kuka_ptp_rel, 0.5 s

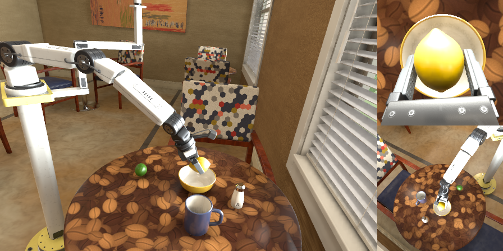R joints -34 83 41 -154 -29 -44, 675 436 845, 28 45 -84, 85 -53 0, 56. Camera 1173 -41 1308, -70 58 -41, 61 79 7

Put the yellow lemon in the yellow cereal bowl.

PTP_REL {A1 -0.10, A2 7.08, A3 -6.95, A4 0.02, A5 0.16, A6 0.04}
GRIP(51.0)
